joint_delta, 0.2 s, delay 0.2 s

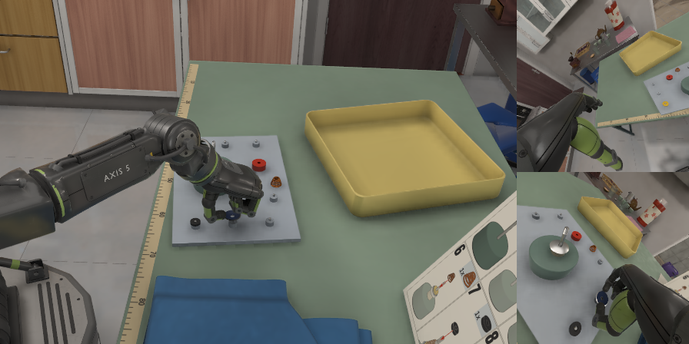R joints 52 76 -56 104 67 -54 24, 499 -394 26, 1 0 -100, 99 10 1, 12, tips 17 27 107, 18 65 108, 7 44 65, -9 41 58, -21 40 53. L joints 122 25 -79 105 88 -99 80, 426 36 320, 0 0 -100, -100 0 0, 96, tips 15 12 123, 21 -106 124, 4 -106 125, -13 -107 122, -28 -104 102. Torso joints 299. Base. Camera 241 -1106 674, 31 75 -59, 93 -36 4

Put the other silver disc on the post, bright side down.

R581475495557481396583488t500507496i502490495m500501498r499501499l500501499 L500500500500500500499500 B500500500
